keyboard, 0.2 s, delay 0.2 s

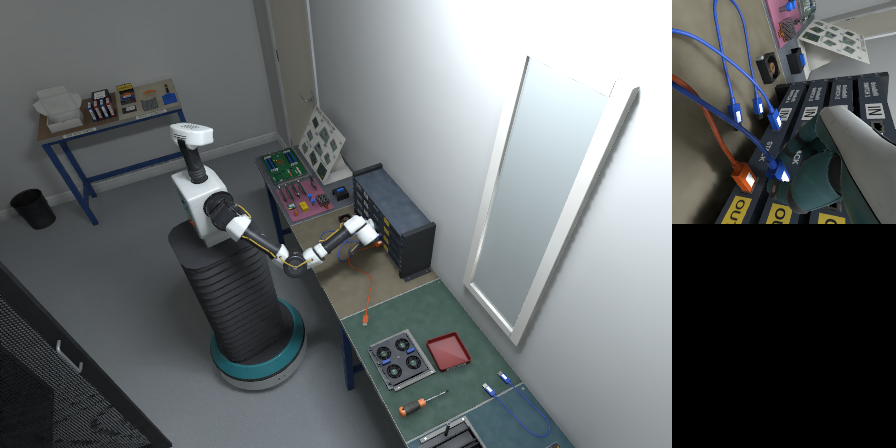R 78 1433 1361, 50 81 32, -50 -3 87, 8, tips 14 29 125, 15 60 126, 7 45 63, -10 42 56, -22 42 51. Base. Camera 1564, -5 70 71, 100 6 0

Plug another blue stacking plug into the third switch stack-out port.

> d1 r1 x8 thumb 0 2 0 index 0 -1 0
